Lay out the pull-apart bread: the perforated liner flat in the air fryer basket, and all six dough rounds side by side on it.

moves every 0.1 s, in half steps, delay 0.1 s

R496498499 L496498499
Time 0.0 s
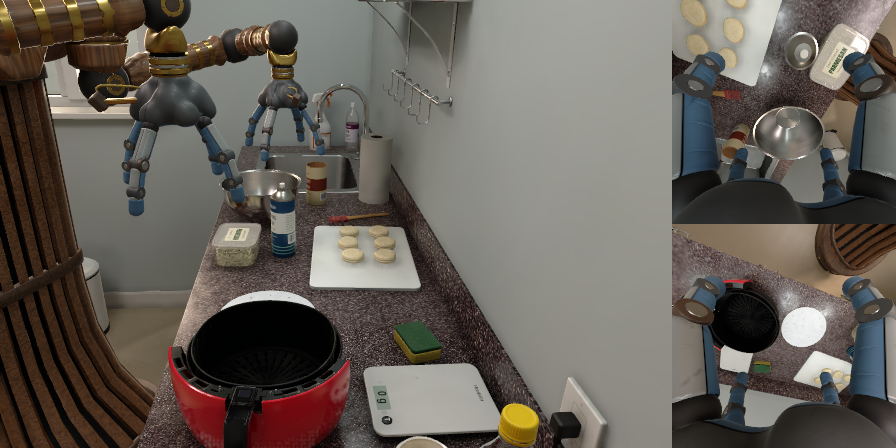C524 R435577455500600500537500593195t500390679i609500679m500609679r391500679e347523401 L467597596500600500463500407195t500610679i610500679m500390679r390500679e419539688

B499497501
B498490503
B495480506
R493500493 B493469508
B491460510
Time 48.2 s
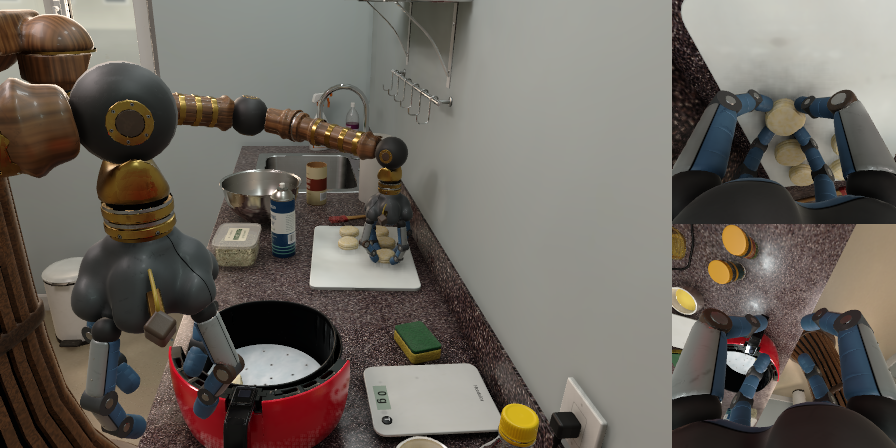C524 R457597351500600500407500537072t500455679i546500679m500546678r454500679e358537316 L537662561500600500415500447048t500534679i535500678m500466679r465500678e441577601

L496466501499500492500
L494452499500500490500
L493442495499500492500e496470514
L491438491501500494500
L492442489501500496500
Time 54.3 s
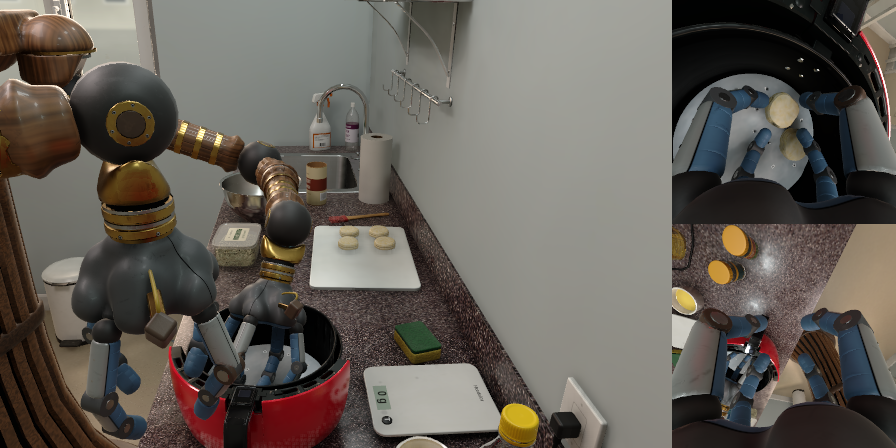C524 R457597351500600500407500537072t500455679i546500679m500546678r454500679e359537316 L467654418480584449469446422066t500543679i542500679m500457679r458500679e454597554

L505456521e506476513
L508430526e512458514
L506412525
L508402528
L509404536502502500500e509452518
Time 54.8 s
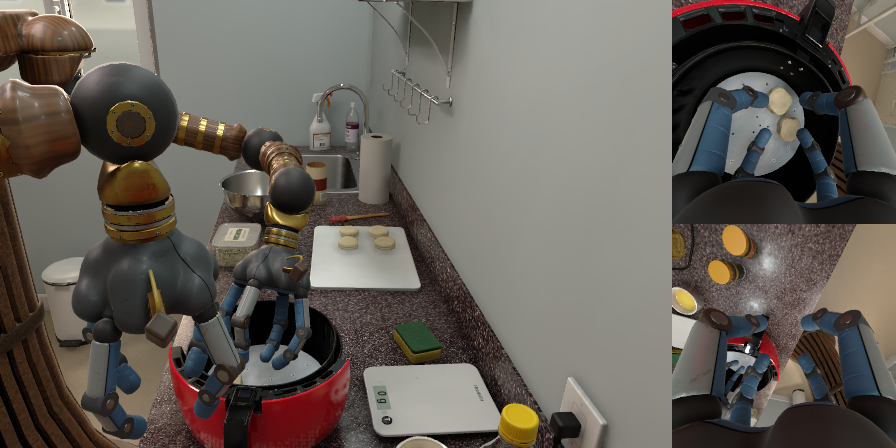C524 R457597351500600500407500537072t500455679i546500679m500546678r454500679e359537316 L469635424481584449469446422066t500543679i542500679m500457679r458500679e456587560

L516422557504504499500e503456533
L520444580505504497500t500503500i503500500m500497500r497500500e497462546
L524464595505506495500e489474559
L527480601507508495500i503500500r497500500e485482560
L527492603509508495500e481490560
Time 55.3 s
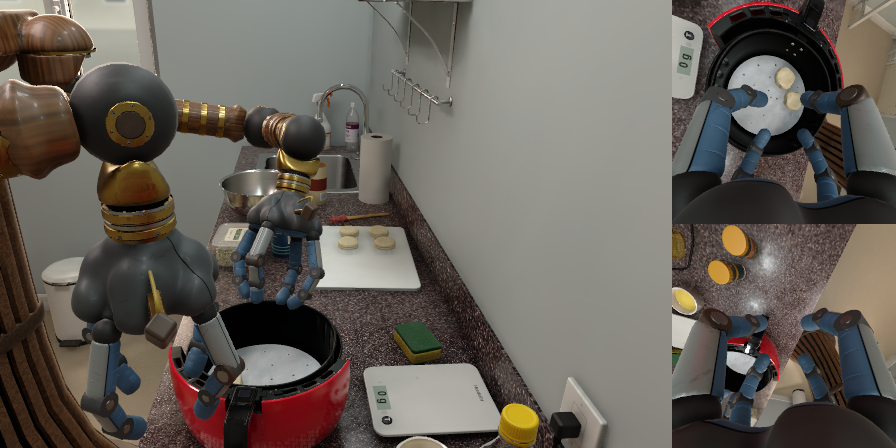C524 R457597351500600500407500537072t500455679i546500679m500546678r454500679e359537316 L475621445482587454463451421071t500546679i545500679m500455679r455500679e454577575

L527498603509508493500e479490558
L527500603509508493500e480486554
L527500603511508494500e477484555
L525500603511508492500e479484547
L525498603511510492500e477484547
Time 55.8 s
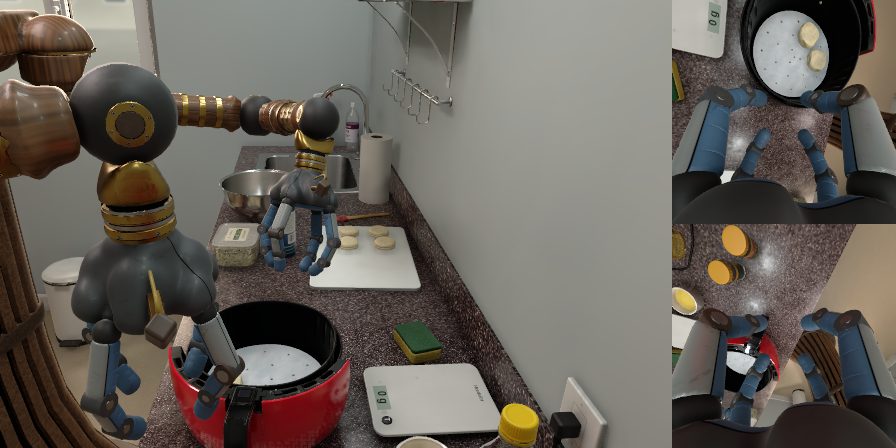C524 R457597351500600500407500537072t500455679i546500679m500546678r454500679e358537316 L483621473485592462454460421072t500546679i546500679m500454679r454500679e448574592

L527500603511510492500e477484543
L527500603511510492500e475482545
L525498603511510494500e476480541
L525498603513508494500e476482537
L527500601513510492500e477480535
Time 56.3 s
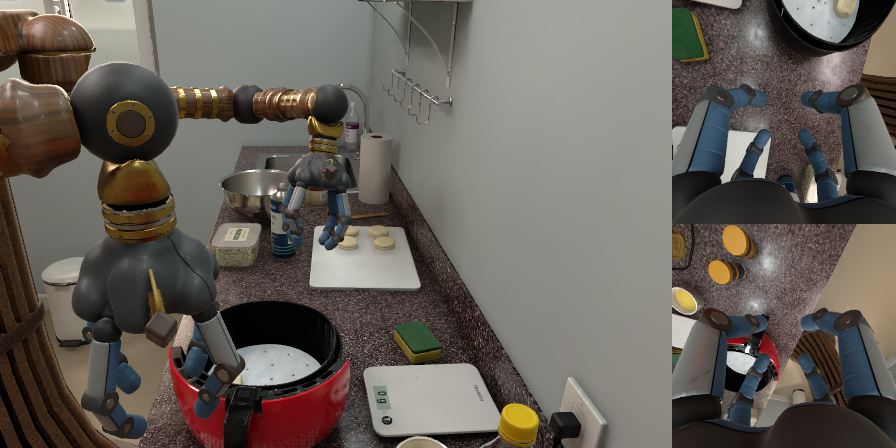C524 R457597351500600500407500537072t500455679i546500679m500546678r454500679e358537316 L491621501489596473444471422072t500546679i546500679m500454679r454500679e440569605

L527500601513510492500e477480533
L525498601513510494500e475482533
L525498601511510494500e475484531
L525498601511510494500e475484529
L525500601513508494500e478482525
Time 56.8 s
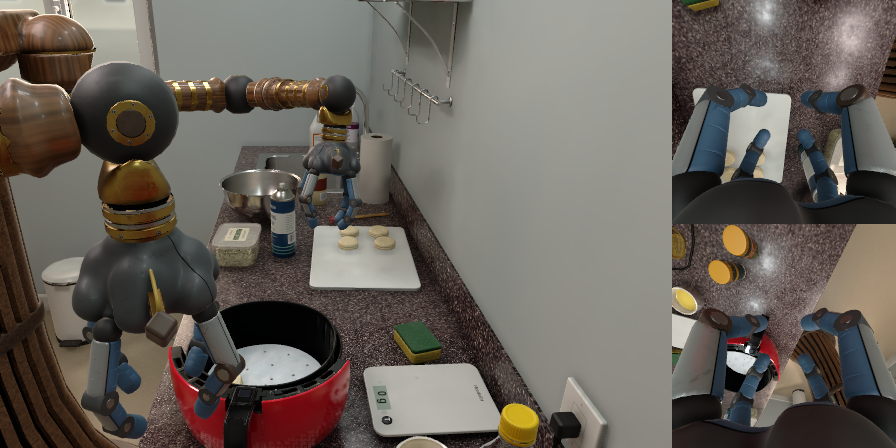C524 R457597351500600500407500537072t500455679i546500679m500546678r454500679e358538316 L499621529493598483435483426072t500546679i546500679m500454679r454500679e431565616

L525502601513508494500e478484523
L525510599511508494500e479496521
L526520597511508494500e481502517
L524534593511508496500e484506514
L523544588511508496500e484508514
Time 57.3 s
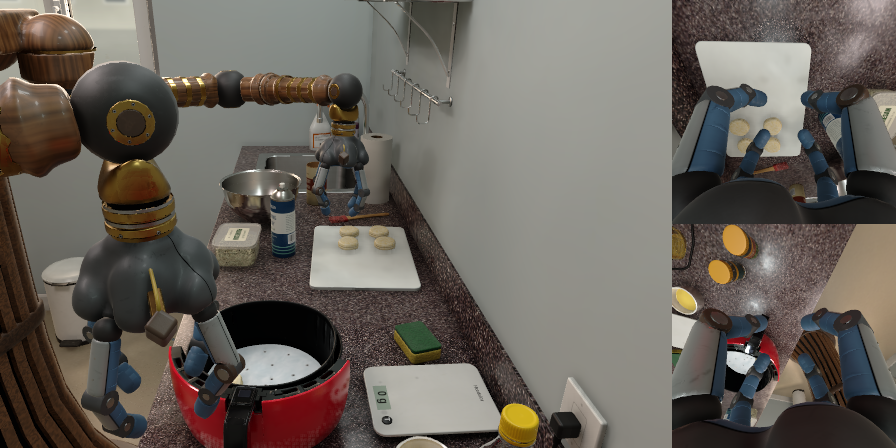C524 R457597351500600500407500537072t500455679i546500679m500546678r454500679e359537316 L506626556497600494429494430072t500546679i546500679m500454679r454500679e424563623

L520554584509506495500e486514512
L517562575509506495500
L516566567507506497500
L512560552
L508546538502500498500
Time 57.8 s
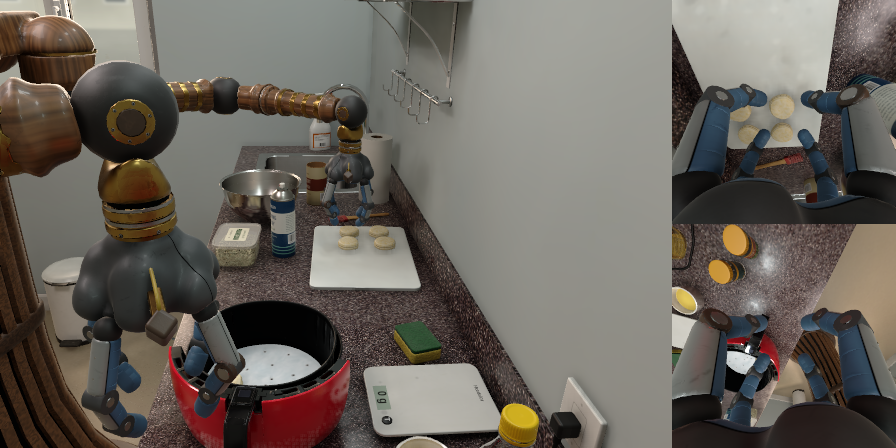C524 R457597351500600500407500537072t500455679i546500679m500546678r454500679e359538316 L512642576499600499425499434072t500546679i546500679m500454679r454500679e420570626

L503524519
hold
hold
hold
hold
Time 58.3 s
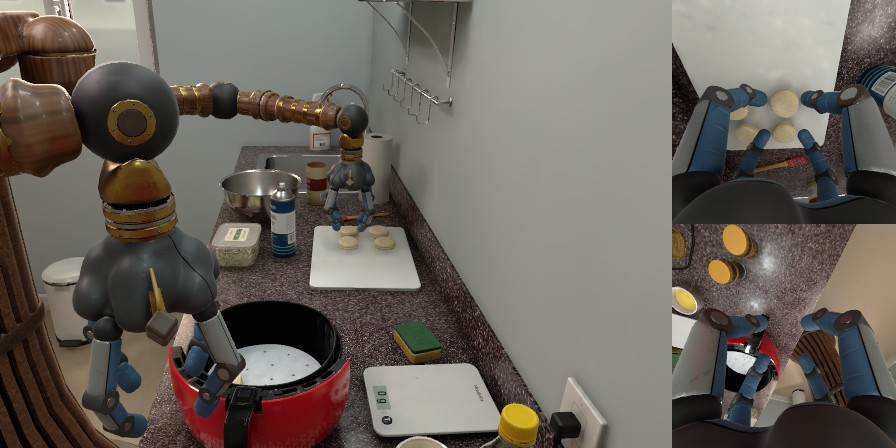C524 R457597351500600500407500537072t500455679i546500679m500546678r454500679e359538316 L513646578500600500425500433072t500546679i546500679m500454679r454500679e419572626

hold
L498498498
hold
L496498497
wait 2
L498498500
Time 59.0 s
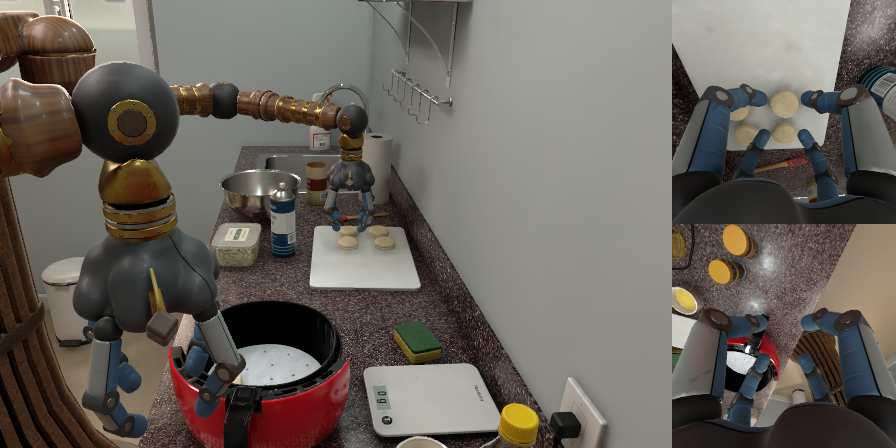C524 R457597351500600500407500537072t500455679i546500679m500546678r454500679e359538316 L512646578500600500425500433072t500546679i546500679m500454679r454500679e419572626

L497510504e503502496
L499534510e501514496
L498552512e501526494
L499560510e501534492
L499550506500500498500e503526492
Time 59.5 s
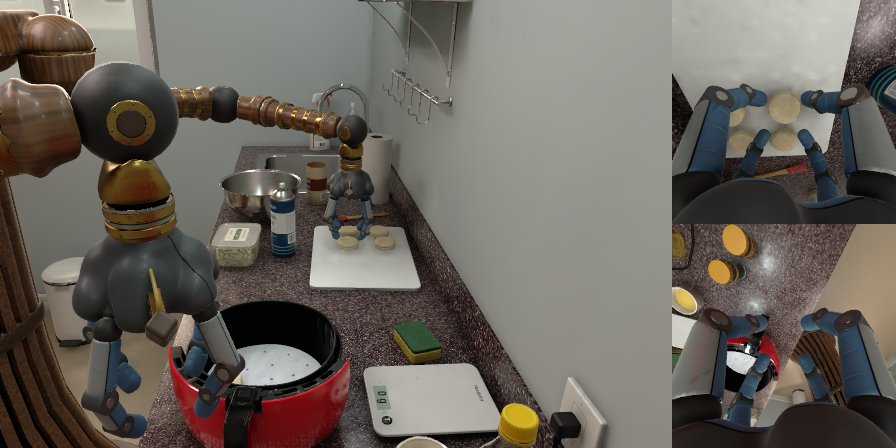C524 R457597351500600500407500537072t500455679i546500679m500546678r454500679e359537316 L513656580500600500425500433072t500546679i546500679m500454679r454500679e419576626

L498540502
L496522501
hold
hold
L498498500
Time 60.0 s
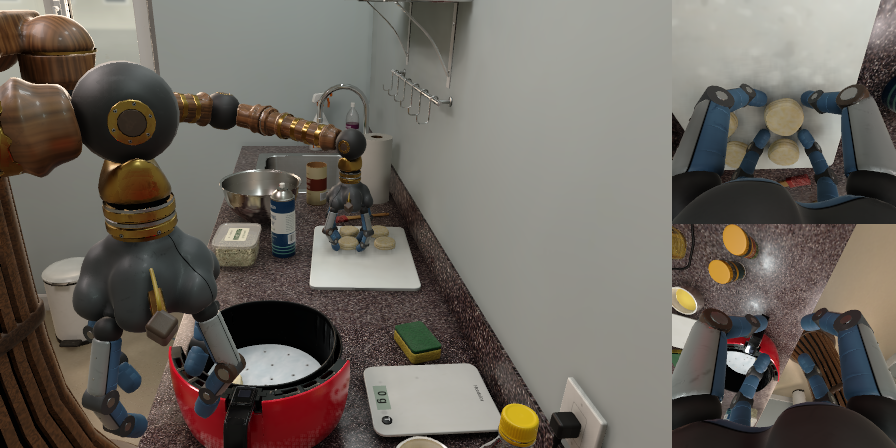C524 R457597351500600500407500537072t500455679i546500679m500546678r454500679e359538316 L512662581500600500425500433072t500546679i546500679m500454679r454500679e418579625

Lt500494500i495500500m500506500r505500500
Lt500489500i489500500m500511500r511500500
Lt500488500i488500500m500512500r512500500
Lt500496500i496500500m500504500r504500500
Lt500498499i498500499m500503499r502500499
L498498500t500498499i498500499m500503499r502500499
